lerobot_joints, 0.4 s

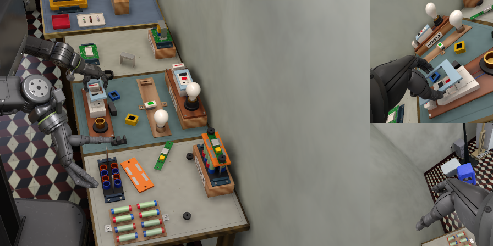R joints 23 127 -19 141 -121 64 15, 424 -430 529, 92 0 -39, -19 -88 -44, 81, tips 13 -10 103, 18 89 104, 3 90 105, -11 90 102, -24 88 86. L joints -43 22 0 131 -11 -55 45, 283 291 96, 5 3 -100, -93 -36 -6, 54, tips 13 -5 104, 20 -71 105, 5 -71 105, -9 -35 47, -18 -35 43. Torso joints 884. Base. Camera 565 -1099 1339, 3 70 -71, 100 2 6
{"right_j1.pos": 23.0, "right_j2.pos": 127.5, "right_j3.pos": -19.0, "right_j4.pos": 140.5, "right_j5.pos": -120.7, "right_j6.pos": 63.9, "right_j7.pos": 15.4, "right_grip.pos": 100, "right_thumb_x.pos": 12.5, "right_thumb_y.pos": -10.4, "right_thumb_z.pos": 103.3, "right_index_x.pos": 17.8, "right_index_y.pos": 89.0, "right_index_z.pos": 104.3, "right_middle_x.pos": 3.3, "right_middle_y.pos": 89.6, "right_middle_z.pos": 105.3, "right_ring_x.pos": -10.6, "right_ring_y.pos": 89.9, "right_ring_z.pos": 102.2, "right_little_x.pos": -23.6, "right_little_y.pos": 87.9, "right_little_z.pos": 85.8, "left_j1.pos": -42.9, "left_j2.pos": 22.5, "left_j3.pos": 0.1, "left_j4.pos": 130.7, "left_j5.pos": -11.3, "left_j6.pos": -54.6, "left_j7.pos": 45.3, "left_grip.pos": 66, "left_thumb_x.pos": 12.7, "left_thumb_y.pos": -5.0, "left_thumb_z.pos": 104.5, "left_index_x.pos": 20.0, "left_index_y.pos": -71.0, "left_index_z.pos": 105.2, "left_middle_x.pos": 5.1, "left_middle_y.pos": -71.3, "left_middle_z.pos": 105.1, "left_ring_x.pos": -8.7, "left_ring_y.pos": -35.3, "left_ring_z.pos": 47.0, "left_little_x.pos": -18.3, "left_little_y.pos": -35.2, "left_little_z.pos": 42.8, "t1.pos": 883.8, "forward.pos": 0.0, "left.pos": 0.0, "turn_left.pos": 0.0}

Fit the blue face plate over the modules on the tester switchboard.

{"right_j1.pos": 23.0, "right_j2.pos": 127.4, "right_j3.pos": -19.2, "right_j4.pos": 140.6, "right_j5.pos": -121.0, "right_j6.pos": 63.9, "right_j7.pos": 15.6, "right_grip.pos": 100, "right_thumb_x.pos": 12.5, "right_thumb_y.pos": -10.3, "right_thumb_z.pos": 103.3, "right_index_x.pos": 17.8, "right_index_y.pos": 89.0, "right_index_z.pos": 104.3, "right_middle_x.pos": 3.3, "right_middle_y.pos": 89.6, "right_middle_z.pos": 105.3, "right_ring_x.pos": -10.6, "right_ring_y.pos": 89.9, "right_ring_z.pos": 102.2, "right_little_x.pos": -23.6, "right_little_y.pos": 87.8, "right_little_z.pos": 85.8, "left_j1.pos": -40.9, "left_j2.pos": 25.0, "left_j3.pos": -3.7, "left_j4.pos": 129.0, "left_j5.pos": -8.2, "left_j6.pos": -55.2, "left_j7.pos": 42.9, "left_grip.pos": 48, "left_thumb_x.pos": 13.6, "left_thumb_y.pos": -28.5, "left_thumb_z.pos": 101.5, "left_index_x.pos": 18.9, "left_index_y.pos": -58.0, "left_index_z.pos": 104.1, "left_middle_x.pos": 4.9, "left_middle_y.pos": -60.5, "left_middle_z.pos": 103.1, "left_ring_x.pos": -8.4, "left_ring_y.pos": -35.1, "left_ring_z.pos": 47.2, "left_little_x.pos": -18.0, "left_little_y.pos": -35.2, "left_little_z.pos": 42.7, "t1.pos": 884.9, "forward.pos": 0.0, "left.pos": 0.0, "turn_left.pos": 0.0}
